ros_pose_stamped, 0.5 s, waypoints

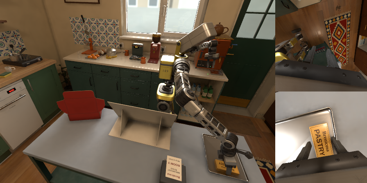R 360 -633 56, 27 0 -96, 0 -100 0, 68. L 336 191 324, 17 -14 -98, 85 -48 22, 36. Base. Camera -33 -1161 800, -21 81 -54, 96 26 3
right_pose: {position: {x: 0.3602, y: -0.6330, z: 0.0555}, orientation: {x: -0.991, y: -0.001, z: -0.137, w: 0.001}}
right_gripper: {position: 0.0677}
left_pose: {position: {x: 0.3358, y: 0.1915, z: 0.3239}, orientation: {x: 0.859, y: 0.500, z: 0.040, w: 0.104}}
left_gripper: {position: 0.0360}
base: {forward: 0.0000, left: 0.0000, turn_left: 0.000}

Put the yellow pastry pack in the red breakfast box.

right_pose: {position: {x: 0.3598, y: -0.6322, z: 0.0565}, orientation: {x: -0.990, y: 0.002, z: -0.138, w: 0.001}}
right_gripper: {position: 0.0517}
left_pose: {position: {x: 0.3357, y: 0.1916, z: 0.3239}, orientation: {x: 0.859, y: 0.500, z: 0.040, w: 0.103}}
base: {forward: -0.0003, left: 0.0000, turn_left: 0.000}
